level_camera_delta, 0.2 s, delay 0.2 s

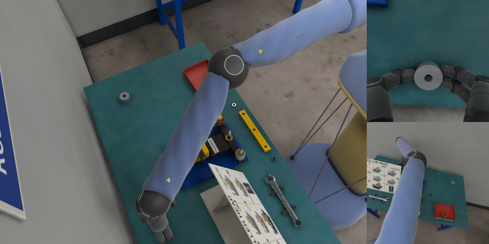R -184 1176 255, 0 100 0, 41 0 -91, 49, tips 0 -37 160, 15 35 160, -15 35 161. Base. Camera 1182, -7 86 51, 100 8 0

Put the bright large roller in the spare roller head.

R500500500500500500482t500514495i500487496m500487495 B500500500
